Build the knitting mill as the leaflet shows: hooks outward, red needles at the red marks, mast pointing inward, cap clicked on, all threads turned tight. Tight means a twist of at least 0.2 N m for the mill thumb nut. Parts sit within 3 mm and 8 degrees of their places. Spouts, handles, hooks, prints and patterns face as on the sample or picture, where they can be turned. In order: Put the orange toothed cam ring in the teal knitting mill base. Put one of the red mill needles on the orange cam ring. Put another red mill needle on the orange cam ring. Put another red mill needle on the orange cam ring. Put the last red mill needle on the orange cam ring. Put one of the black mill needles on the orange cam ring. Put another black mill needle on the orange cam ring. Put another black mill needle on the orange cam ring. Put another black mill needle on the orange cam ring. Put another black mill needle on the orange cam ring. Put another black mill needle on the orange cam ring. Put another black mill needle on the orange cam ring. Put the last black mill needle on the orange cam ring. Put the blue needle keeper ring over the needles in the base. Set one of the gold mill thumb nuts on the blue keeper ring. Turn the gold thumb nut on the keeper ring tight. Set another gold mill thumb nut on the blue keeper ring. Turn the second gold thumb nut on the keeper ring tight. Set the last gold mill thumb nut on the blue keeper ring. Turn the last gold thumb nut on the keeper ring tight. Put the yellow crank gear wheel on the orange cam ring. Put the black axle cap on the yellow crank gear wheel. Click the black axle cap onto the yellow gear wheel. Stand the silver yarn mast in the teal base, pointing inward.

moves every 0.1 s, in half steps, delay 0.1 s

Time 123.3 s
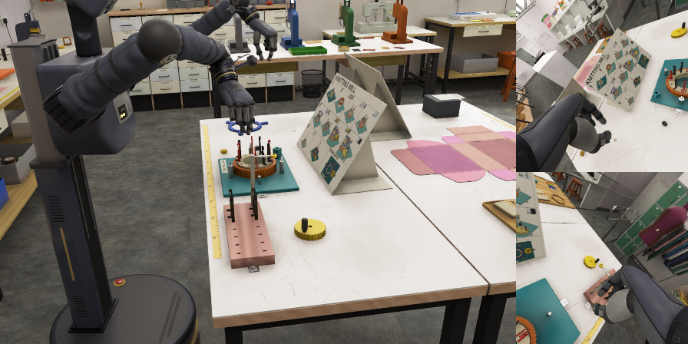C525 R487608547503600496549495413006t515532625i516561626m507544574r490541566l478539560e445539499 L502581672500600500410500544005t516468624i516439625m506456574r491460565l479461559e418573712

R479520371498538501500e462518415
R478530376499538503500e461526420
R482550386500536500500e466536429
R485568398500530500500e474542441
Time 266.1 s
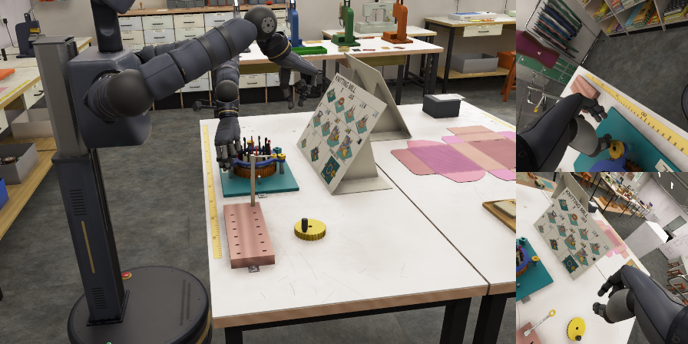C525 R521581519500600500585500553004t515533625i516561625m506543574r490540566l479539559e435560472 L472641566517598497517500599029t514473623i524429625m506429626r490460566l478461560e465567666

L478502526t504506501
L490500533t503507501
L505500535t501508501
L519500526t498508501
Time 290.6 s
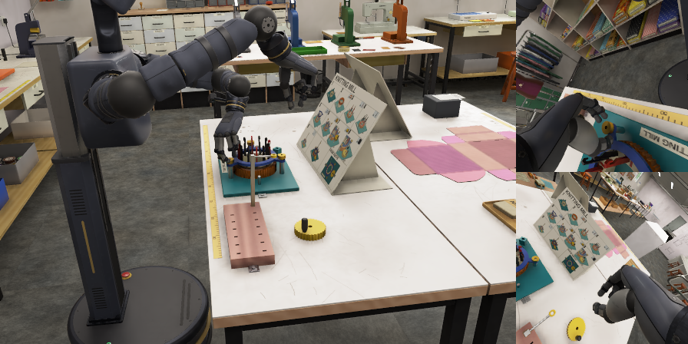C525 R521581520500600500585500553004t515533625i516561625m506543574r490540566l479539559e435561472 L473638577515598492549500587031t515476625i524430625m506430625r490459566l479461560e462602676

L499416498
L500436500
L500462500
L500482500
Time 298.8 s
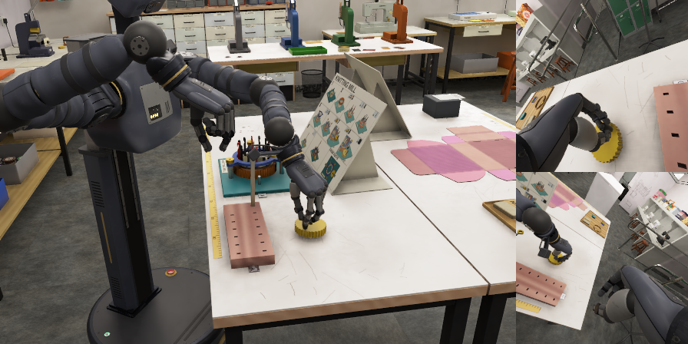C525 R478581451500600500600500500004t515533625i516561625m506543574r490540566l479539559e380561455 L525645492500600500433500574007t515466624i524444626m506443625r491459557l479459552e501592591

L538466585500472500500t502487496m500507497e541474571
L501470606501466502500r499498499e544476591
L466470610501464502500e537474588
L439468605500464500500
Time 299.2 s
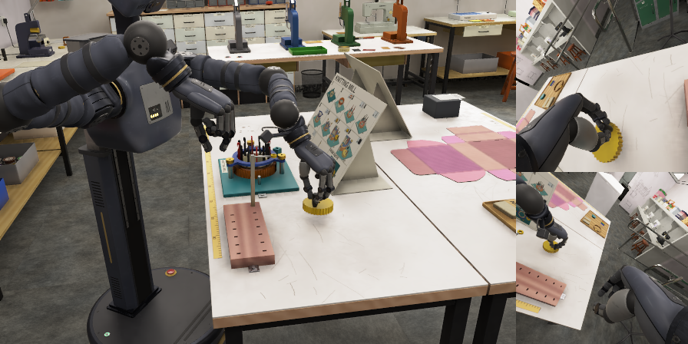C525 R478581451500600500600500500004t515533625i516561625m506543574r490540566l479539559e380561455 L532638509500600500420500559007t515466624i524444625m507443625r490458556l478458551e509587605

L424468601500466500500
L419468597503468501500
L419470597504470502500
L418472595501470502500e505484530
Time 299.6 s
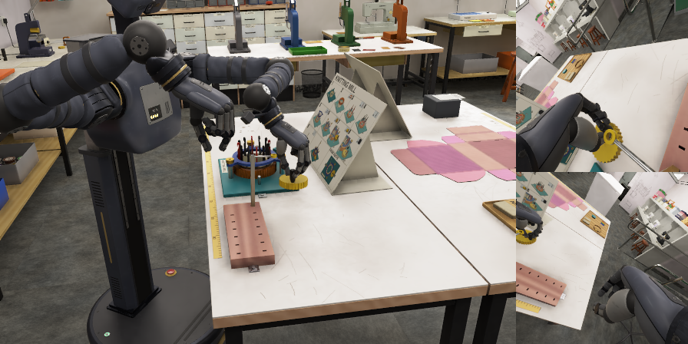C525 R478581451500600500600500500004t515533625i516561625m506543574r490540566l479539559e381562455 L517631531501600499407501537007t515466624i524444625m507444625r490457556l478458551e514583620

L418478595501470502500e503460527
L423492587503472501500e499430517
L448522559504480502500e495438503
L475548528504490502500e497480492
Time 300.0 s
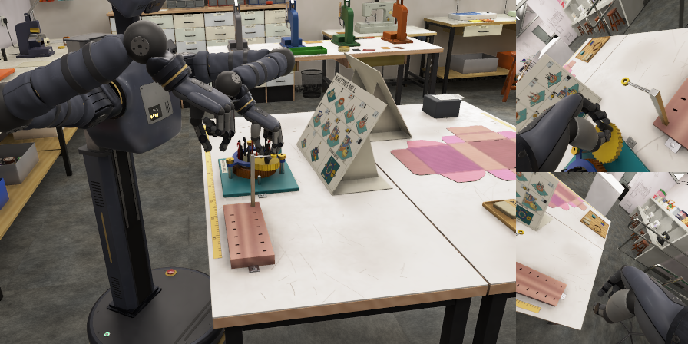C525 R478581451500600500600500500004t515533625i516561625m506543574r490540566l479539559e380561455 L500627551501600498401501516007t515466624i524444625m507444625r490457556l478458551e514575626

L491548508e500506493
L498532501
L500516500
hold
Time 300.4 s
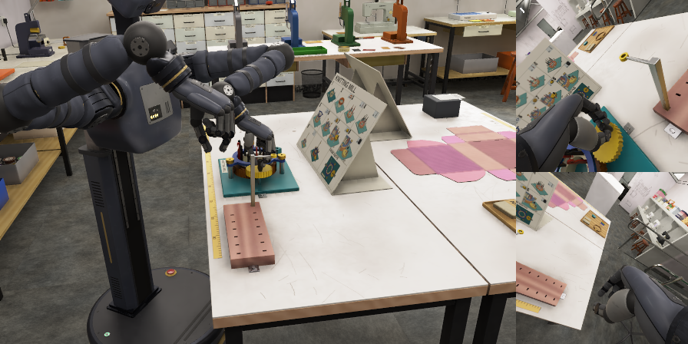C525 R478582451500600500600500500004t515533625i516561625m506543574r490540566l479539559e380562455 L497635555500600500401500512007t515466624i524444625m507444625r490457556l478458551e514573625

hold
hold
hold
L499502503503500501500
L499506506506502498500
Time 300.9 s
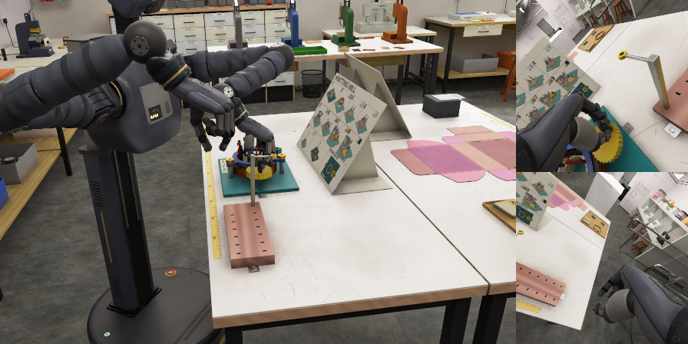C525 R478581451500600500600500500004t515533625i516561625m506543574r490540566l479539559e380562455 L497636555500600500401500512007t515466624i524444625m507444625r490457556l478458551e514574625

L499510506508502497500
L499510506509502499500
L499510506
L499508503
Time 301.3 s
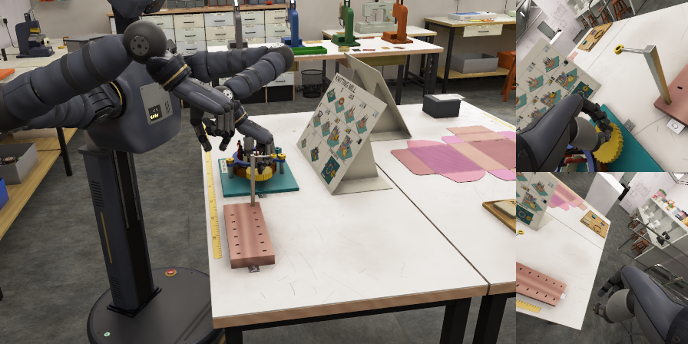C525 R478581451500600500600500500004t515533625i516561625m506543574r490540566l479539559e380562455 L497638556501600505401500513007t515466624i524444625m507444625r490457556l478458551e514574624

L500510500
L500514500
L500518500
L500522500
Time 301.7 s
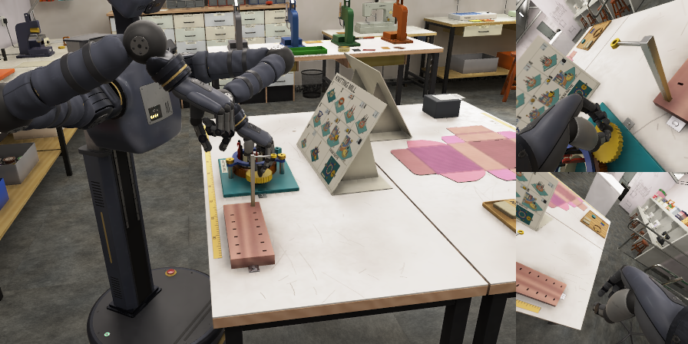C525 R478581451500600500600500500004t515533625i516561625m506543574r490540566l479539559e380562455 L497640557501600506401500513007t515466624i524444625m507444625r490457556l478458551e514575623

L500524500t501486495i499506498m499507496
L498520501
L498510501
hold
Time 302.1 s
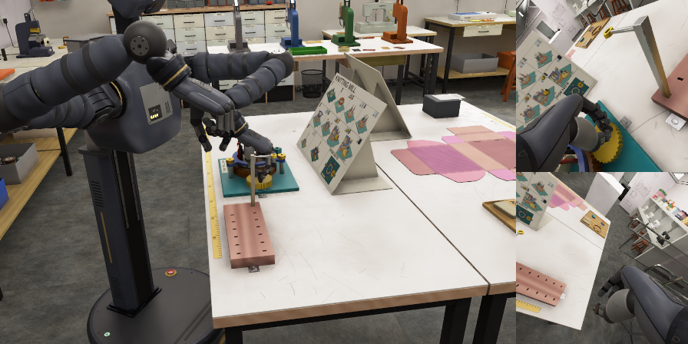C525 R478581451500600500600500500004t515533625i516561625m506543574r490540566l479539559e380562455 L497645557501600506401500513007t515466624i524444625m506444625r490457556l478458551e514578623

hold
L500502500t500493498i499503499m500503498
Lt500501500i500501500m500501500
Lt500501500i500498500m500499500
Lt500502500i500497500m500497500
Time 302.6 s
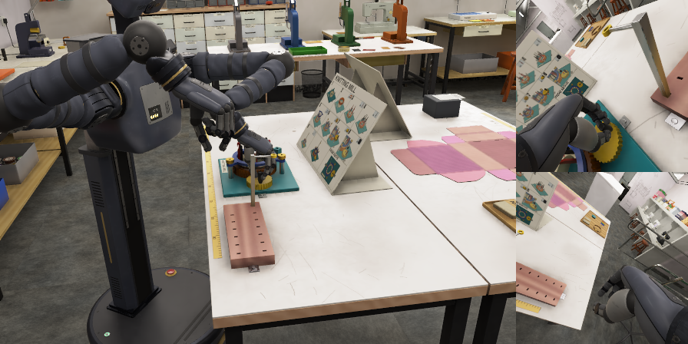C525 R478581451500600500600500500004t515533625i516561625m506543574r490540566l479539559e380562455 L496645556501600506401500513008t515467624i524444626m506443625r490457556l478458551e514579623

Lt500503500i500496500m500496500
Lt500507500i500490500m500491500r500501502l500501501
Lt500506500i500492500r501503503l501503503
Lt500502500r500502506l500501504
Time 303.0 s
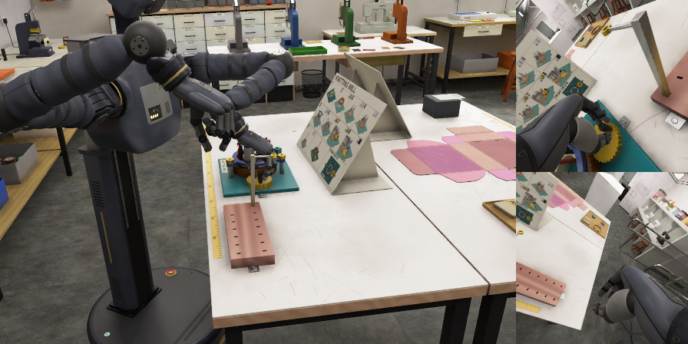C525 R478581451500600500600500500004t515533625i516561625m506543574r490540566l479539559e380562455 L496646557501600506401500513018t515471624i524438626m506438625r490458556l478458551e514579623

Lr500501504l500501503
Lr500500503
Lr500500502l500500503
Lr500500502
